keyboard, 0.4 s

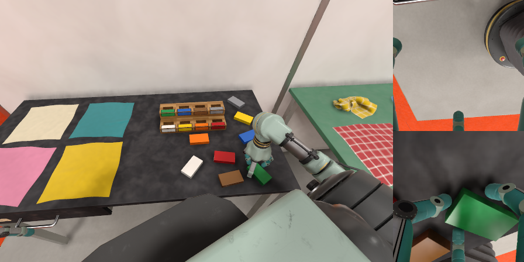R 237 635 364, 3 100 -4, 55 -5 -83, 57, tips 0 -19 146, 40 23 147, -40 23 146. L -502 499 53, 0 100 0, 88 0 48, 142, tips 0 82 147, 71 -41 147, -71 -41 147. Base. Head -28 49. Camera 1450, 0 75 66, 100 0 0

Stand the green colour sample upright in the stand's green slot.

R> r2 z3 thumb 0 -4 2
